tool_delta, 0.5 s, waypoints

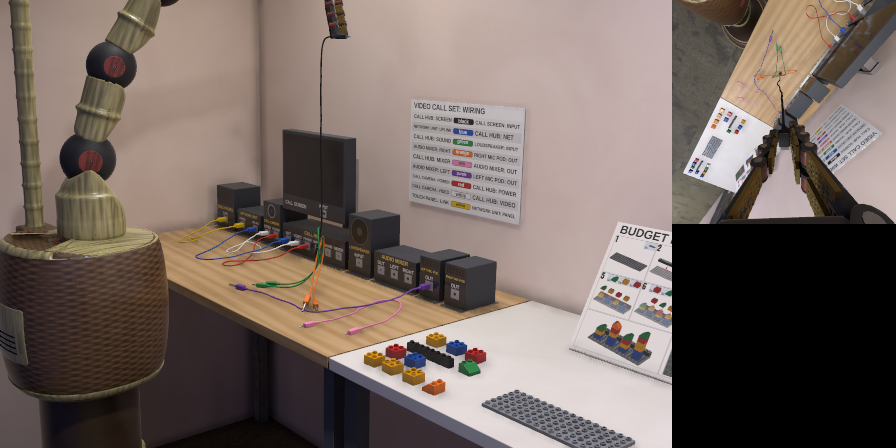R 1 -31 2139, 20 98 -5, 26 -1 97, 18. Base. Camera 1451, 0 21 98, 100 0 0

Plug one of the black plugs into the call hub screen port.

R676547461500500496483 B500500500
